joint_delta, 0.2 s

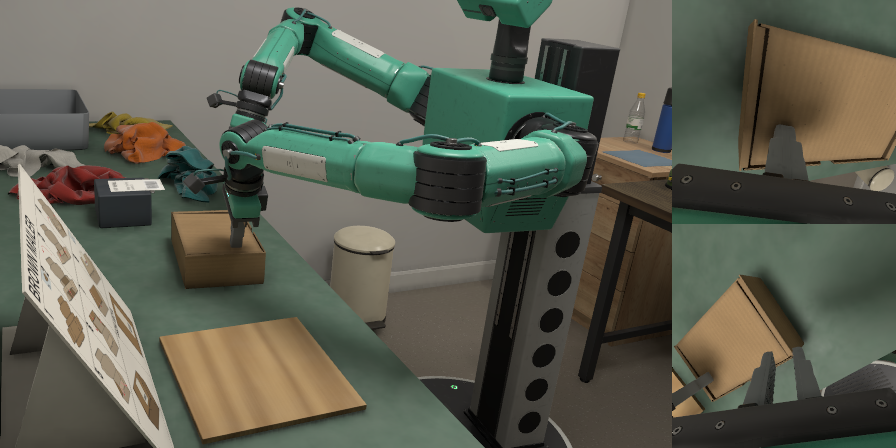R joints 116 40 -113 110 -84 59 -83, 599 -125 956, 29 23 -93, -42 -84 -34, 20. L joints 96 33 -97 90 104 -71 55, 637 87 896, 0 -29 -96, -1 -96 29, 0. Torso joints 531. Base. Camera 900 1267 1395, -34 -87 -35, -94 33 8

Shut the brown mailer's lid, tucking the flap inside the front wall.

R495578488507422426629506 L497498497499496501491500 B500500500
